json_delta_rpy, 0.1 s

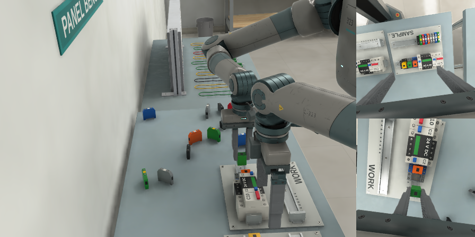R 410 -128 94, 0 -1 -100, 99 -15 1, 28. L 484 275 247, 0 0 -100, 17 98 0, 128. Base. Camera 766 928 834, -13 -87 -47, -98 18 -6

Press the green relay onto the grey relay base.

{"right": {"position": {"x": -0.5, "y": 2.6, "z": -0.9}, "grip": 0.00}}
